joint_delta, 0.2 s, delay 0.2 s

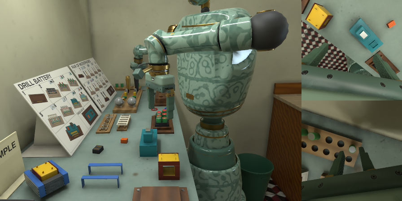R joints 119 135 -108 96 93 -96 84, 100 -727 893, -1 -24 -97, -100 1 1, 35. L joints 101 50 -98 113 121 -101 95, 449 219 960, 0 0 -100, 0 -100 0, 110. Torso joints 312. Base. Camera 789 810 1198, -44 -85 -29, -88 47 -3

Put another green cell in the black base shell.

R508504484495487520490500 B500500500
